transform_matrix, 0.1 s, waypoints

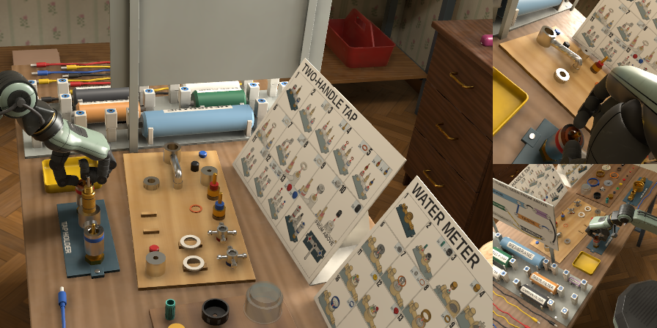R 440 210 76, 0 0 -100, 95 33 0, 9, tips 22 35 129, 24 74 131, 8 53 81, -13 50 72. Base. Camera 620 -978 929, 10 83 -55, 99 -6 9
matrix: -0.325 0.946 -0.001 0.440 0.946 0.325 -0.001 0.210 -0.001 -0.001 -1.000 0.076; gripper: 0.009; thumb: 0.022 0.035 0.129; index: 0.024 0.074 0.131; middle: 0.008 0.053 0.081; ring: -0.013 0.050 0.072
base: 0.000 0.000 0.000

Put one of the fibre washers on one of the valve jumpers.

matrix: -0.331 0.944 0.002 0.440 0.944 0.331 0.000 0.210 0.000 0.002 -1.000 0.076; gripper: 0.011; thumb: 0.022 0.034 0.129; index: 0.024 0.075 0.131; middle: 0.008 0.053 0.082
base: -0.001 0.000 0.000
